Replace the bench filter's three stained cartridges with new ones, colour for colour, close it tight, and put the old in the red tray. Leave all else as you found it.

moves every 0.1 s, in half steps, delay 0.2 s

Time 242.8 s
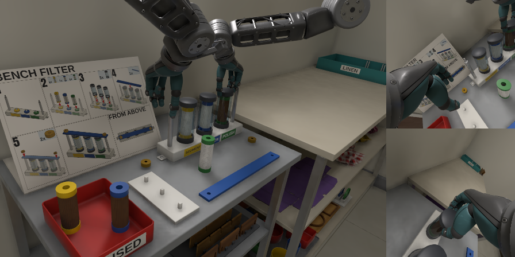C525 R535579491500600500560500580048t515514624i524578625m506578625r490540561e607504470 L489566415500600500557500418054t515488625i524419626m507418625r490459566e466470327

R499498503499380498500t500511499i499495499m500493499r500501498
R499498503500380500500t500510499m501495499r500501498e558444611
R499498503500382500500t500514498i499494499m501493498
R501498502500382500500t501522497i499490499m500490498r500501500
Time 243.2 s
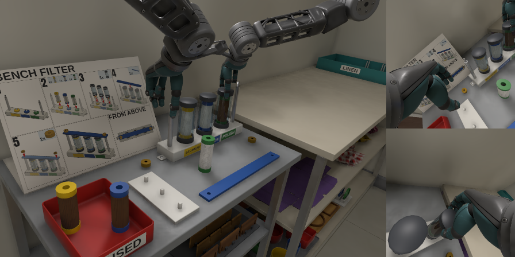C525 R535578491500600500488500599050t515513625i524578625m506578625r490541558e621498488 L489566415500600500557500418054t515488625i524419626m507418625r490459566e466470327

R498498501499382498500t501532493i499486498m500486496r500501500e517432607
R499498503497382499500t501534492i499485497m500485496
R499498503497382499500t501531493
R499498503498394501500t500529494i498486498m500486497e463438592
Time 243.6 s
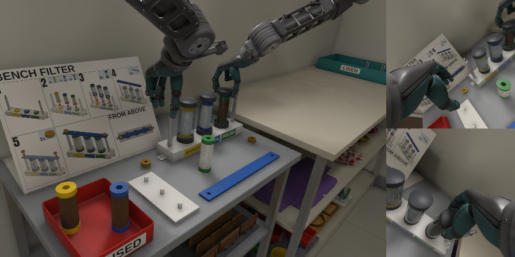C525 R535578491500600501419500558049t516513625i524577625m506578625r490543557e628485510 L489566415500600500558500418054t515488625i524419626m507418625r490459566e466470327

R499498503498412501500t500524495i498489498m500489497
R499498504499444498500t500510499i499495500m500495499
R499498504499476498500t500499500i500501500m500501500
R499498503500516500500t499497500i500502500m500503500
